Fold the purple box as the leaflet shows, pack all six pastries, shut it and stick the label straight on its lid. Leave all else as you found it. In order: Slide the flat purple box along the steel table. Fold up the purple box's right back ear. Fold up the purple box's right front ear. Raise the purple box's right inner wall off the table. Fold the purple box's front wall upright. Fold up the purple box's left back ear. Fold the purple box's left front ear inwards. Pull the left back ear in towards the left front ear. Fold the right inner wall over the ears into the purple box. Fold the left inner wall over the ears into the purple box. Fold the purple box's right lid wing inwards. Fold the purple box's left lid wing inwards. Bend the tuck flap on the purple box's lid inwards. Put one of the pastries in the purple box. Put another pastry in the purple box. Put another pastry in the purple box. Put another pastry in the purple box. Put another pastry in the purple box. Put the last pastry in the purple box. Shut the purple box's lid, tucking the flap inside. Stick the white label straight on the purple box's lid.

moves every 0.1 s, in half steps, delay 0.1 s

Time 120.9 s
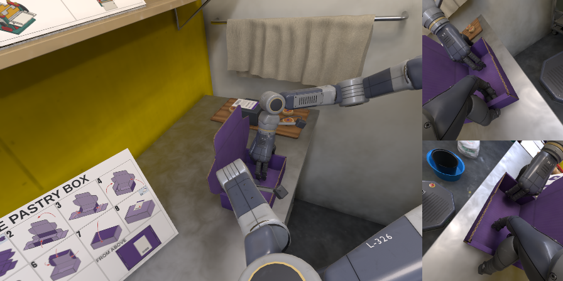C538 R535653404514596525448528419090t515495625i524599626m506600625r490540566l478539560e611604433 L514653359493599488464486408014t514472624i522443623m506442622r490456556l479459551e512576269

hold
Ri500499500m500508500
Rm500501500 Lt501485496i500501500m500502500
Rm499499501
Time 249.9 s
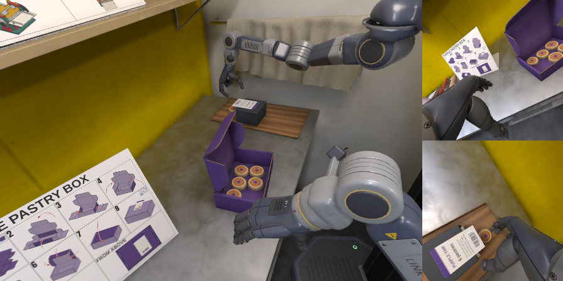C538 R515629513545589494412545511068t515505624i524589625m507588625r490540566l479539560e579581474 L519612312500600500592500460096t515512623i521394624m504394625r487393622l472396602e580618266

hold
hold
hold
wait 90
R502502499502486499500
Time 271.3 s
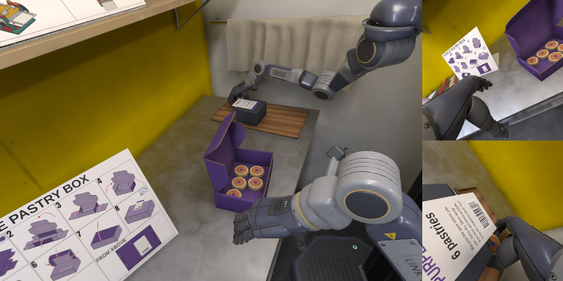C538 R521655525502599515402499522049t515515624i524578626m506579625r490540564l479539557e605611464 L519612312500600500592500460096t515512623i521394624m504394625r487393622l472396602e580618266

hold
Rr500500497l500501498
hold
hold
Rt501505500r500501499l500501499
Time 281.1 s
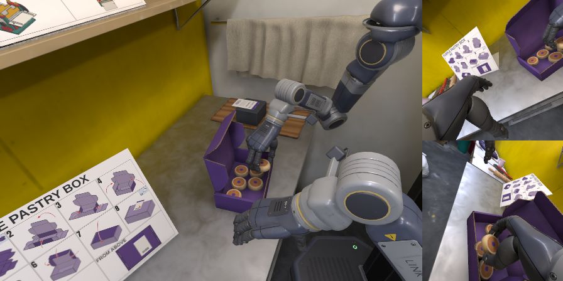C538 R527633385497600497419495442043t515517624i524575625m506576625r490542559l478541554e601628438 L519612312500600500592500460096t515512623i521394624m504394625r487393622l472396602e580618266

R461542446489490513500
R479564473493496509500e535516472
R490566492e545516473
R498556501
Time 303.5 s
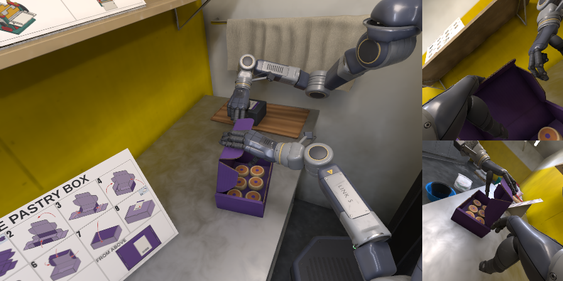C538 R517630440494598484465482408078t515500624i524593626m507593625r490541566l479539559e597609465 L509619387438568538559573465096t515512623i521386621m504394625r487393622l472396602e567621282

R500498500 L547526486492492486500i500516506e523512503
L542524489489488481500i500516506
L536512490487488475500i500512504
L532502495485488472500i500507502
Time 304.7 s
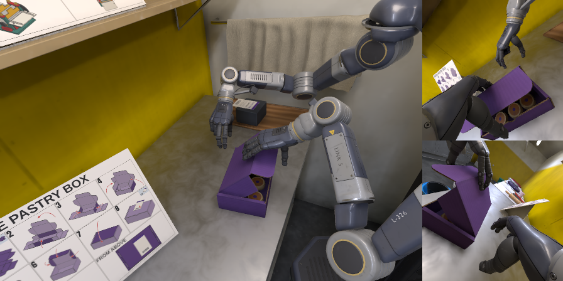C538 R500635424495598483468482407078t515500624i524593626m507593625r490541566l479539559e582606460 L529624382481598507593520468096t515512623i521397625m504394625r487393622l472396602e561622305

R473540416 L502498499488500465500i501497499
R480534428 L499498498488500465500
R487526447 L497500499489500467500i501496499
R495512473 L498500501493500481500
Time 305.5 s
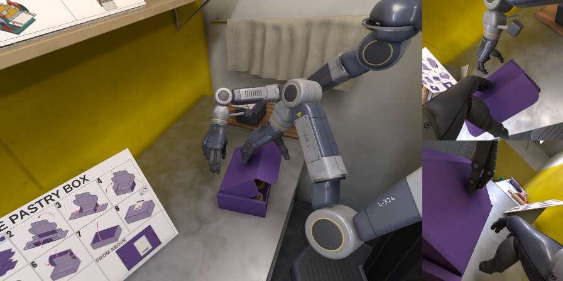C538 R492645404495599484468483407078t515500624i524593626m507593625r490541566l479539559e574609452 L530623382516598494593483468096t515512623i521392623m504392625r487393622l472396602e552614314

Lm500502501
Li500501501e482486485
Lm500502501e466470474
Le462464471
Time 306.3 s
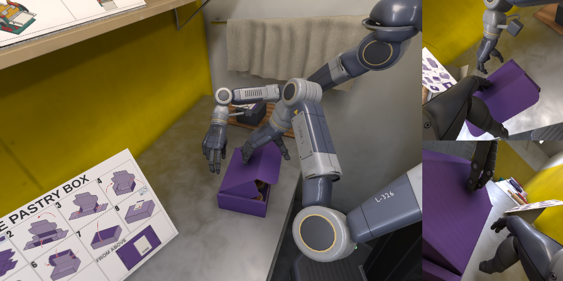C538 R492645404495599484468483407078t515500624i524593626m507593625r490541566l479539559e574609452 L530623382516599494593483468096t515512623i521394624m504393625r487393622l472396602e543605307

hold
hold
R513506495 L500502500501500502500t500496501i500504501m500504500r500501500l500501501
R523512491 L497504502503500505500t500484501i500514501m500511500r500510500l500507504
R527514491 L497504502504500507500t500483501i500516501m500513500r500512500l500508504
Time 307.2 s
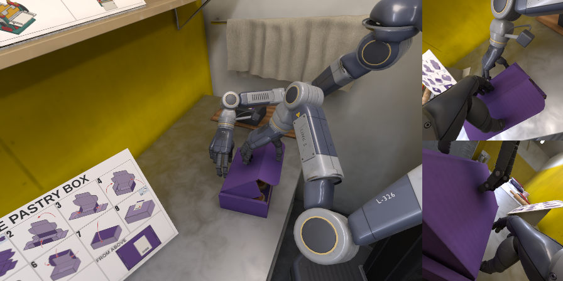C538 R498648402494599484468483407078t515500624i524593626m507593625r490541566l479539559e580613452 L528625383510599497594490468072t515496624i521410625m504408625r487409622l472407608e543605306

L497506499506500515500t500489500i500505500m500501500e503504486
L500506500506500518500
L502506499507500519500t501489501i500504501m500502500r500502500l500501500
L502506499507500519500t501491500i500504500m500503500r500503500l500502500
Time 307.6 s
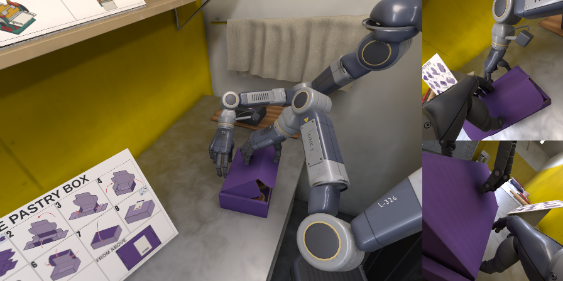C538 R498648402495599484468483407078t515500624i524593626m507593625r490541566l479539559e580613452 L527626384498600501595502467063t515490624i521414625m504410625r488415622l473414609e544606304

L501506497507500519500i500505500
L501508497506500518500m500502500r500503500l500502500
L502508499506500518500t500494500i500505500m500502500r500503500l499502500
L502510499506500518500t500494500m500502500l499502500
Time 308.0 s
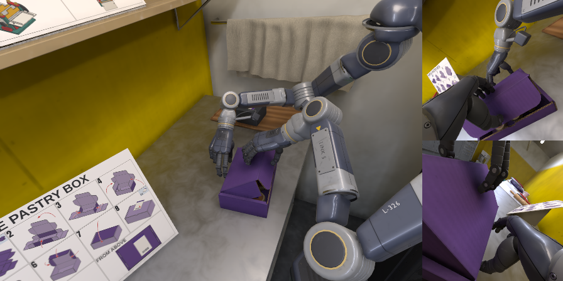C538 R498648402495599484468483407078t515500624i524593626m507593625r490541566l479539559e579613452 L527627384485599505593516468056t515486624i521417625m504413625r488418622l473416609e547609300

L502510499506500518500t500493500i500504500m500502500r500502500l500502500
L502510496507498519500m500502500r500502500l500502500
L503514498507498519500t500494499i500504500m500502500l500502500e510508482
L505516497507500519500
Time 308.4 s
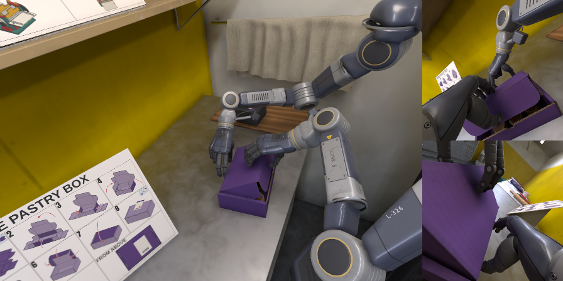C538 R498648402495599484468483407078t515500624i524594626m507593625r490541566l479539559e579613452 L527629384473596509591529469052t515484624i521419625m504415625r488420622l473418609e549612297

L507518496506500518500
L507522496506500515500t501495500
Ri500500499 L507524496t501497500i500502500
L509518495498500497500t500499500i500501500
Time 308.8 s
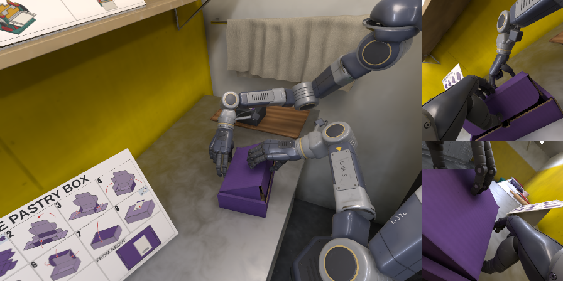C538 R498648402495599484468483407078t515500624i524594626m507593625r490541566l479539559e579613452 L528632384461591514586541470050t515483624i521420625m504416625r488421622l472420609e552613294

L507512496492500484500t500501500i500499500m500499500r500499500l500499500
L505506497490498471500t500502500i500498500m500497500r500498500l500497500
L505502497489498467500t500501500i500501500m500499500r500499500l500499500e488492519
L505500497488500465500t500502500i500499500m500498500r500498500l500499500
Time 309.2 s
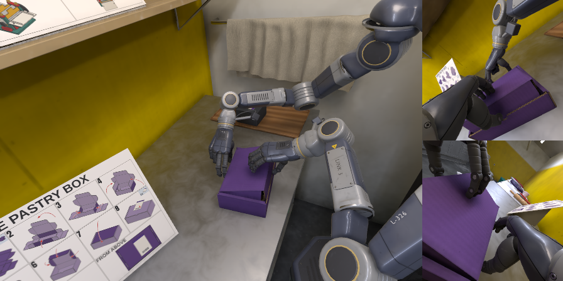C538 R497648402495599484468483407078t515500624i523593625m507593625r490541566l479539559e579613452 L530635383474596509591527469053t515485624i521418625m504414625r488420622l472418609e553614295

L507502496488500468500t500504500i500497500m500496500r500496500l500497500
Ri501500501 L511508496490500471500t500509500i500493500m500492500r500491500l500492500
L516516495493500476500t500509500i499493500m500493500
L516522495494500482500i499495500m500495500
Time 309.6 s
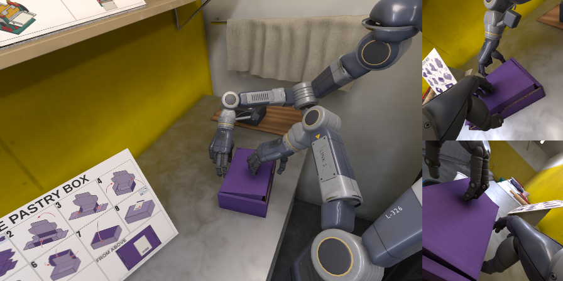C538 R497648402495599484468483407078t515500624i524593625m507593625r490541566l479539559e579613452 L531636382495600502595505468061t515488624i521414625m504409625r488416622l472414609e550613299

L513524495495500487500i500499500m500498500l500498500
L507516496i500502500m500501500
L503506498501500497500m500502500
Ri500499500 Lm500503501
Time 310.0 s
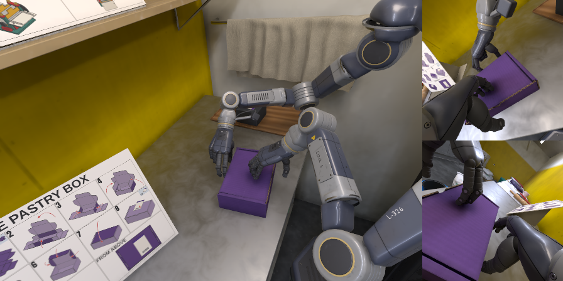C538 R498648402495599484468483407078t515500624i524594626m507593625r490541566l479539559e580613452 L534640381504600499595496468073t515495624i521410625m504403624r488411622l472410609e551614300

Lm500504501
R500496500 Li500502500m500505501
R495474508 L503500498m500506501
R494450517500502500500t500505500i500497499m500495500e486476520 L505492497
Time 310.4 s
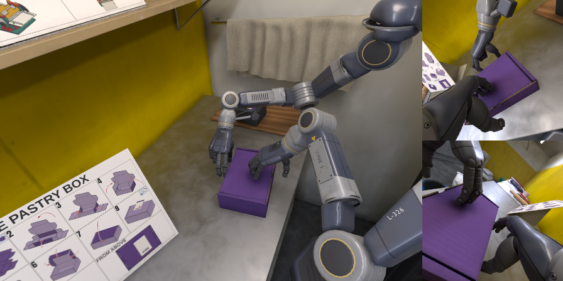C538 R497648402495599484468483407078t515500624i524593626m507593625r490541566l479539559e579613452 L534640381504600499595496468072t515495624i521411625m504404624r488411622l472411609e552614299

R503442528502508499500t500513500i500489500m500488500 L502482496m500506501
R518444538502518499500i500489500m500488500 L499472494500502500500t500495500i500505500m500505500r500504500l500503500
R534450545503528498500t500512500i500487500m500488500 L494452485500506500500t500487500i500512500m500511500r500511500l500510500e480478493
R543456549505534497500t500511500i500488500m500488500 L486436473500512500500i500512500m500512500r500511500e475472482
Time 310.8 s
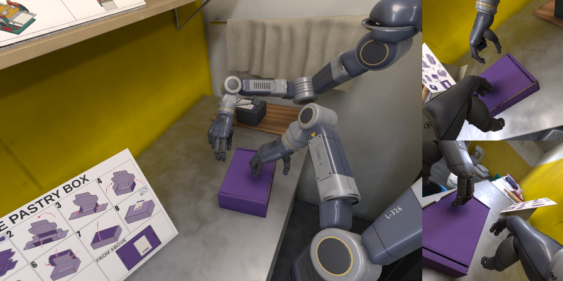C538 R499636410494599485459484410056t515511624i524583625m507582625r490541566l479539559e581610457 L534635380505600498594495467064t515493624i521415625m504412625r488413622l473413610e550613300

R549460550505536497500t500510500i500489500m500489500 L475446466501522502500t500488500i500512500m500512500r500512500l500506499e485478460
R549462550504536495500t500508500i500495500m500495500 L466468459501532502500t500491500i500505500m500512500r500505500l500507499
R542464552506536494500t500502500i500497500m500497500 L464482459503538501500t500498500i500505500m500505500r500506500l500504500
R536466556507534491500t500503500i500497500m500497500 L464488459503538501500t500498500m500505500r500505500l500504500
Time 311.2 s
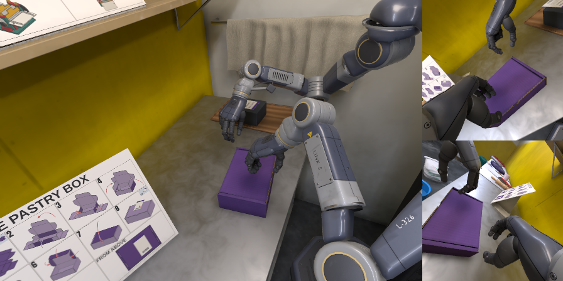C538 R509627422493599491435488425034t515522624i524571625m507571625r490541566l479539559e594612460 L528625373504600498586495449036t515478624i521427625m504427626r488425622l473424609e547608292

R526474559504534488500t500501500i500499500m500499500 L465492460501538502500t500501500i500501500m500501500l500502500
R517482564503534486500t500509498i499495499m500496499r500500499l500500499e513480522 L464492463501538502500t501493499i500503499m500503499
R508488568504532484500t500502500i500498500m500499500r500499500l500501500 L464490463501538502500t500499500i500501500m500501500
R502492569503530482500t500508498i500495499m500496499r500500499l500500499 L465490460502538503500t500493499i500504499m500503499
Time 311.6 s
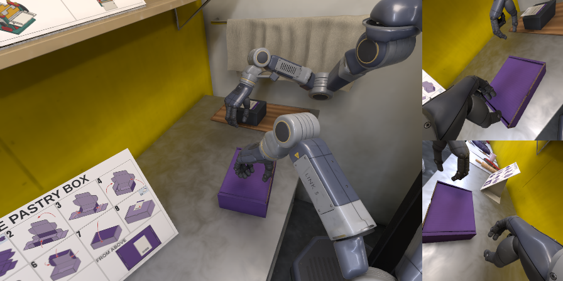C538 R514622436500600495417498444027t515526624i523568625m507568625r490541565l479539559e600611464 L519623365503600498567497426031t515476624i521430625m504430625r488430622l473427609e551607279

R497496569502530480500t500499500i500501500m500500501r500500501l500500501 L465490460504538502500t500502500i500498500m500499500
R497496569502532480500t500498501m500501501 L465490460503538501500t500501500i500499500m500499500
R497494569502532480500m500502501 L465490460501538502500i500498501m500499501e495476475
R498494571503532482500 L466490462501538502500
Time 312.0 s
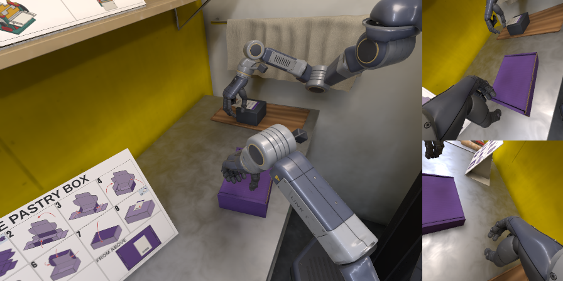C538 R514621452514599494407512466026t515527624i523568625m507568625r490540566l479539560e598605468 L511621356501600500543499410031t515476624i521430625m504430625r488430622l473427609e553604271

R498496571503530482500e487464522 L470492465501534502500
R500496570502530480500e485460521 L474492469501530502500
R500494570502532480500e480462517 L486496480500518500500
R498494571503532482500e479464515 L496498493500506500500
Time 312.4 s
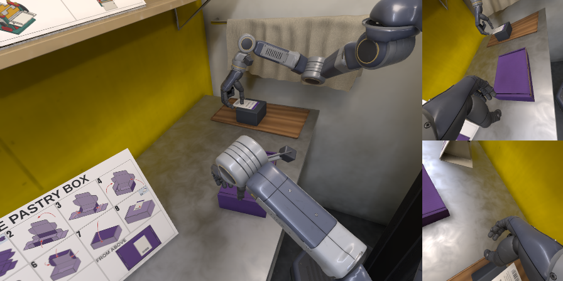C538 R514620468528596490404526489028t515525625i523568625m507568626r490540566l479539560e595597473 L504620349500600500520500402031t515476624i521430626m504430626r488430622l473427609e551599268

R498496571503530482500e475462513
R500496570503530482500e471460510
R498494571503532482500e470458509
R498496571503532482500e465456507
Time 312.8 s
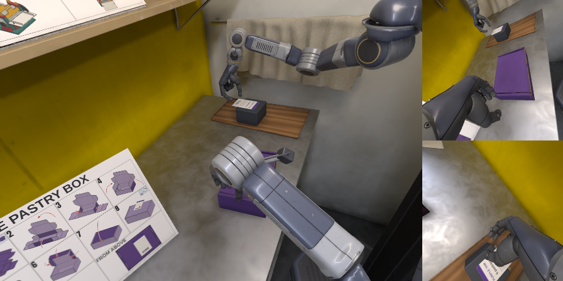C538 R513619484538591484409540512028t515525625i523568625m507568626r490540566l479539560e590589476 L504620349500600500519500402031t515476624i521430626m504430626r488430622l473427609e551598268

R500496570503530482500
R500496570503530482500
R498504571503530482500
R500514566503528482500
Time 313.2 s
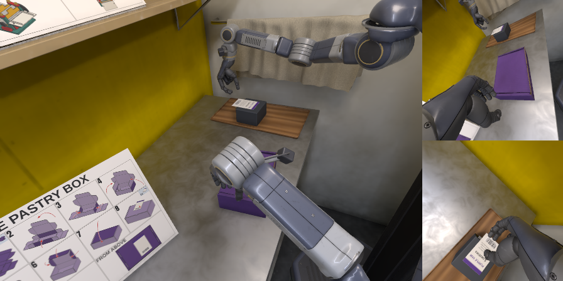C538 R513619500546585474422552533028t515525625i523568625m507568626r490540566l479539560e582579477 L504620349500600500519500402031t515476624i521430626m504430626r488430622l473427609e551599268

R501538541503518489500
R504554514502508496500
R504540502
hold
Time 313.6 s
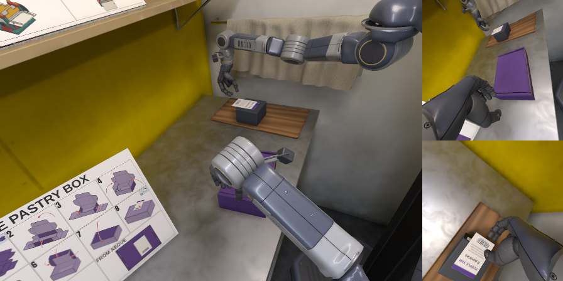C538 R513627507549582469431558543028t515525625i523568625m507569626r490540566l479539560e573574473 L504620349500600500519500402031t515476624i521430626m504430626r488430622l473427609e551599268

hold
hold
hold
R506526494
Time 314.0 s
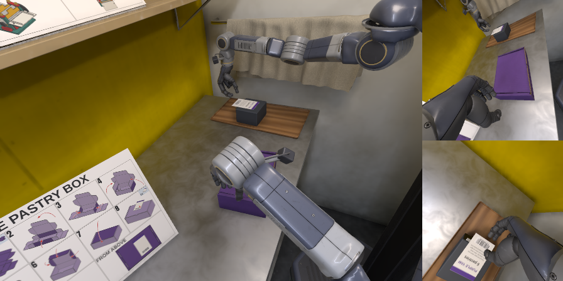C538 R513628508549582470430557543028t515525625i523568625m507569626r490540566l479539560e573575473 L504620349500600500519500402031t515476624i521430626m504430626r488430622l473427609e551599268

R508552490500498500500
R513552490
R516538488t500501500i500499501m500499500
R521520485
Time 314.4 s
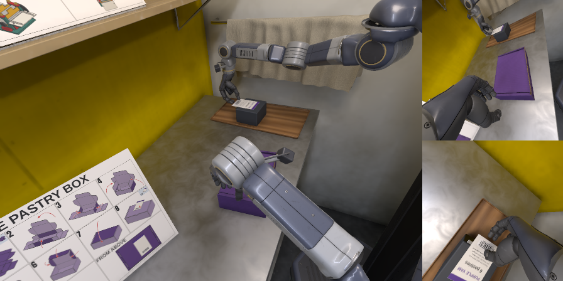C538 R515638506549582470430558542028t515525625i523568625m507568626r490540566l479539560e575580472 L504620349500600500519500402031t515476624i521430626m504430626r488430622l473427609e551599268

R525502483t500506500i500497501m500495500e532516511
R521494485t500506500i500494500m500494500
R513494490t500506500i500493500m500494500
Rt500502499i500497499m500499499
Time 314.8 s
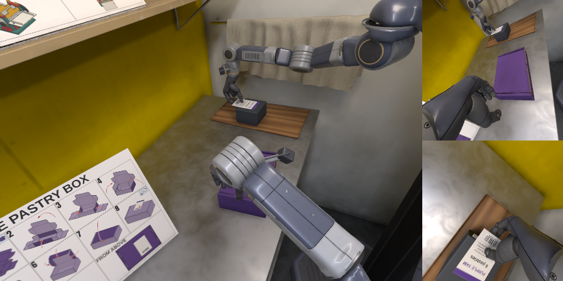C538 R519639504549582470430557542018t515530625i523564626m507563626r490540566l479539560e582585474 L504620349500600500519500402031t515476624i521430626m504430626r488430622l473427609e551598268

R501494497t500507498i500496498m500497498r500500499l500500499
R499494498t500502500i500498500m500498500r499500500l501500500
R498494501t500503499i500497500m500497500r500500499l500500499
Rt500499501i500499501m500499501r500500501l500500501
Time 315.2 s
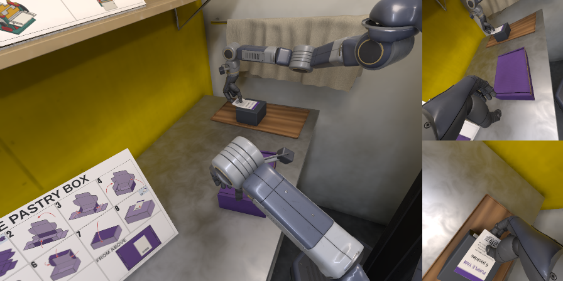C538 R518638504549582470430558542010t515535624i523560625m507560625r490540566l479539559e582585475 L504620349500600500519500402031t515476624i521430626m504430626r488430622l473427609e551598268

R499496498t500503500i500495500m500496500
R499498498m500496500
R500498500t500504500i500494500m500495500
R500496500t500504500i500494500m500495500l500500499
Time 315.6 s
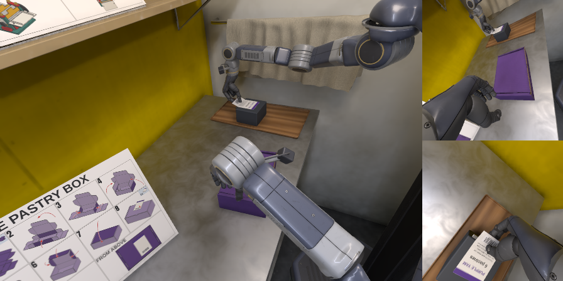C538 R518638504549582470430558542004t515537624i523555626m507556625r490540567l478539560e581584474 L504620349500600500519500402031t515476624i521430626m504430626r488430622l473427609e551598268

R500496500t500499500i500497500m500495500
Rt500504499i500497499m500499500r500500499
R502500499t501511496i499495497m499498498r500500498l501500498
Rt502520493i499496498m499496497r500500497l501500497
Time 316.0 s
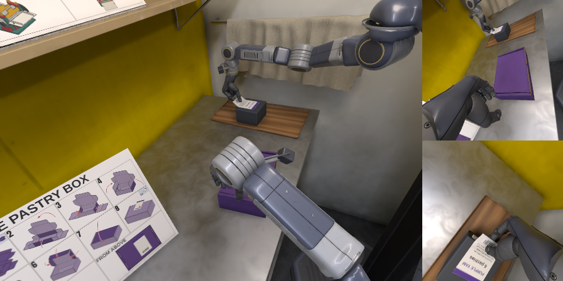C538 R518638504549582470430558542001t515534625i523550625m507552625r490540566l478539559e580584474 L504620349500600500519500402031t515476624i521430626m504430626r488430622l473427609e551598268

Rt502522492i499498498m499495497r500500497
Ri499498498r500500497l501500497
Rt502519493i500499498m500499499r500500497
Rr500500497l501501498
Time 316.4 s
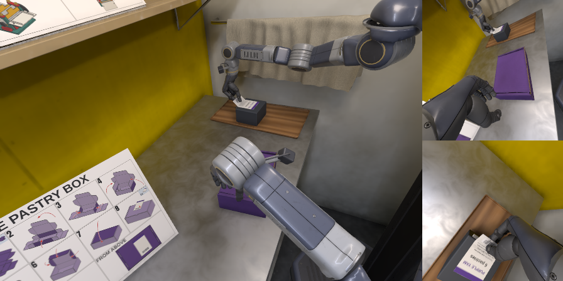C538 R518637504549582470430558542000t515536624i522548625m505549623r490540562l479539556e580583474 L504620349500600500519500402031t515476624i521430626m504430626r488430622l473427609e551598268

Rt502519493m500498499r500500497l500500498
Rt501517494i499496498m500496498r500500497l500500498
hold
R499498498t501515494m500495497r499501498l500501498
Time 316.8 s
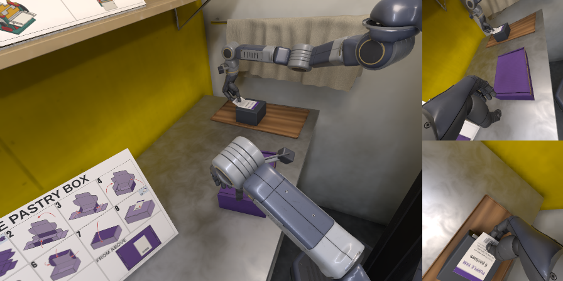C538 R518638504549582470430558542000t516539624i524551625m506551623r491540559l479539553e580584474 L504620349500600500519500402031t515476624i521430626m504430626r488430622l473427609e551598268

R496490500
R492480502
R490472503m499494497r500501499l500501499
R494472501
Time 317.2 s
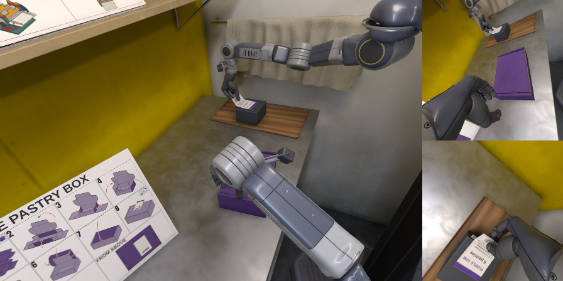C538 R516635505549582470430558542000t516540623i524551625m506551623r490541558l479540552e579582474 L504620349500600500519500402031t515476624i521430626m504430626r488430622l473427609e551598268

R496464500
R497456502r500501499l500501500
R497450502
R496446500
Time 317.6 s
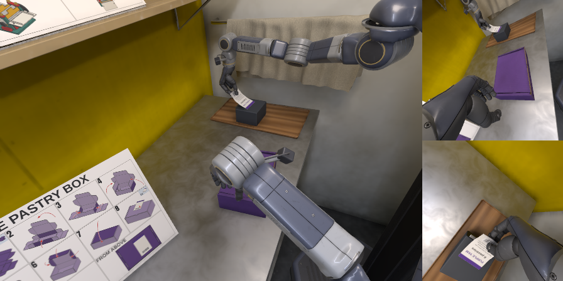C538 R515627506549582470430557542000t516540623i524551625m506551623r490542557l478542551e577578474 L504620349500600500519500402031t515476624i521430626m504430626r488430622l473427609e551598268

R501438497
R508432493
R512432493
R512440493
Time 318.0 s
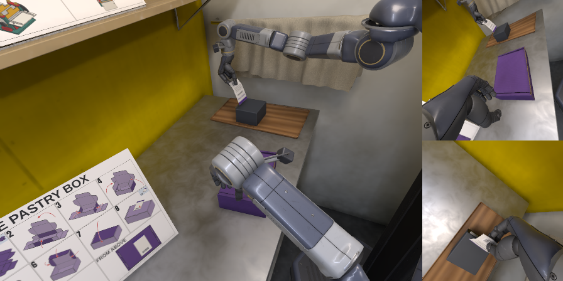C538 R515616506549582470430557542000t516540623i524551625m506551623r490542556l478542551e576572475 L504620349500600500519500402031t515476624i521430626m504430626r488430622l473427609e551598268

R509464495e499480503
Re498488501
Rt501513495m500493496r500501499 L502500499
hold
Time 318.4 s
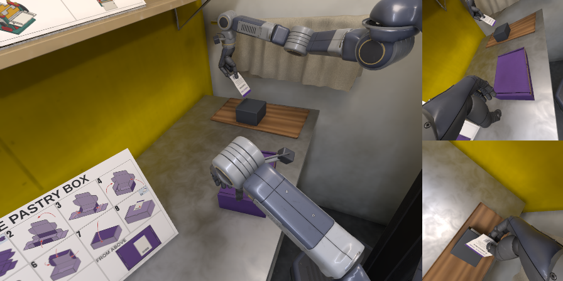C538 R516608505549582470430557542000t516540623i524551625m506551623r490542556l478542551e577568477 L504620349500600500519500402031t515476624i521430626m504430626r488430622l473427609e551598268

R501498495500496500500
R503498477501484497500
R504498460501470497500
R505500453501462497500
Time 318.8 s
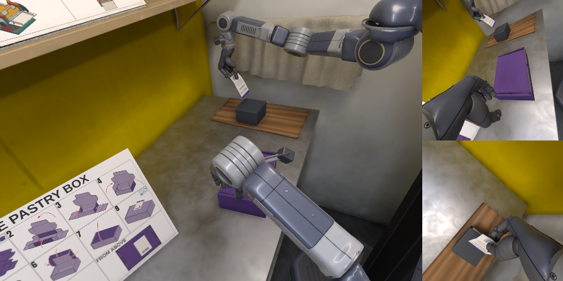C538 R516607502552581475427558536000t516540623i524551625m506551623r490543556l478542551e577569477 L504620349500600500519500402031t515476624i521430626m504430626r488430622l473427609e551599268

R506500452499462498500
R506500452498462497500
R505500453500462496500
R505498453501462497500e499506498
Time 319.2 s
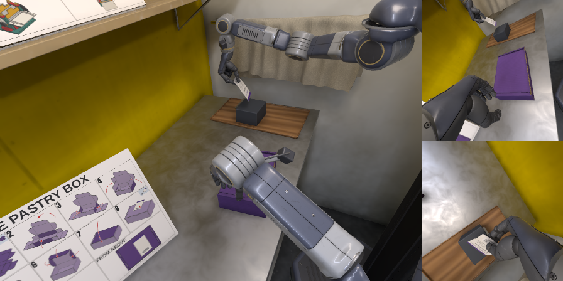C538 R517608493559580491421560513000t516540623i524551625m506551623r490543556l478542551e579573477 L504620349500600500519500402031t515476624i521430626m504430626r488430622l473427609e551599268

R505498453499464498500e502504499
R507500454498464497500
R507500454500462496500
R507500454501462497500e501496502
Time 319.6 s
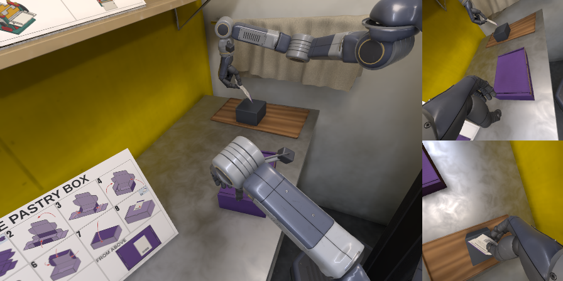C538 R518608484561579509422562490000t516540623i524551625m506551623r490543556l478542551e579575476 L504620349500600500519500402031t515476624i521430626m504430626r488430622l473427609e551598268

R506500452501462497500e505476509
R507498454501464497500e505470509
R507498454499464498500e501470506
R507500454499462498500e501464506
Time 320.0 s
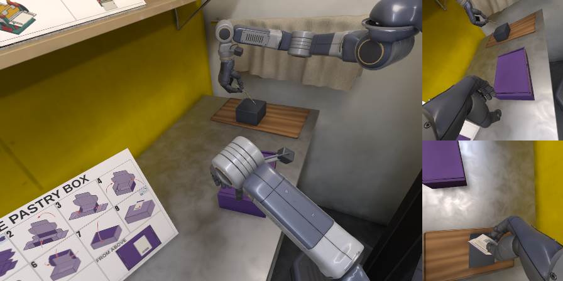C538 R519608474558577527430564469000t516540623i524551625m506551623r490543556l478542551e580571478 L504620349500600500519500402031t515476624i521430626m504430626r488430622l473427609e551598268

R508500455501462497500e497474502
R508498455501464497500e492484498
R507500454502464499500i499495498m499492495e492478498
R509500453502464499500e492480498
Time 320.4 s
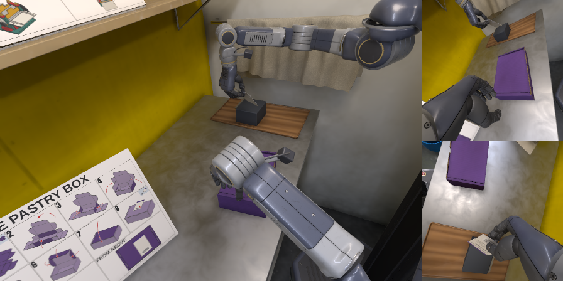C538 R520608465549576543443565450000t516540623i524551625m506550623r490543556l478542551e581566479 L504620349500600500519500402031t515476624i521430626m504430626r488430622l473427609e551598268

R510500454502462499500e488490496
R510500454502462499500
R508498455502464499500
R508498455503464498500e487492494
